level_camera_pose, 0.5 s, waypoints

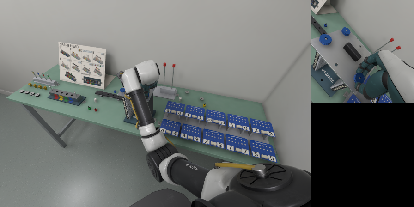R -42 470 528, -1 100 0, -2 0 100, 19, tips 14 29 124, 25 62 125, 7 63 125, -11 43 56, -22 41 51. Base. Head -28 45. Camera 713, 0 71 70, 100 0 0
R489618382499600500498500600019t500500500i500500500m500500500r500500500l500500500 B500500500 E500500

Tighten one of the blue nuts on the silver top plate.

R489618382500600500491500600023t500496500i501504500m500503500r501499500l501500500
